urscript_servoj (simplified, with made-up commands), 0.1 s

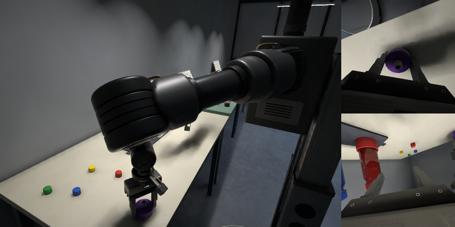R joints 67 18 -108 106 8 -40 72, 521 95 151, 54 72 -43, -80 59 -2, 79. L joints 77 63 -115 114 -57 -19 109, 365 413 20, 0 -1 -100, 46 89 -1, 63. Torso joints 801. Base. Camera 67 802 537, 45 -82 -34, -87 -49 4
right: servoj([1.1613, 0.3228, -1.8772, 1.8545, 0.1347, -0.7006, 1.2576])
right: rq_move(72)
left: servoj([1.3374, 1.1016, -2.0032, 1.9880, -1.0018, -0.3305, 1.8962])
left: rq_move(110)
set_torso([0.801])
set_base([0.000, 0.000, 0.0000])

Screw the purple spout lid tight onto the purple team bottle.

right: servoj([1.1607, 0.3246, -1.8772, 1.8553, 0.1367, -0.6986, 1.2569])
left: servoj([1.4247, 1.0963, -1.9650, 2.0270, -1.1097, -0.2716, 1.9598])
left: rq_move(152)
set_base([0.000, 0.000, -0.0001])
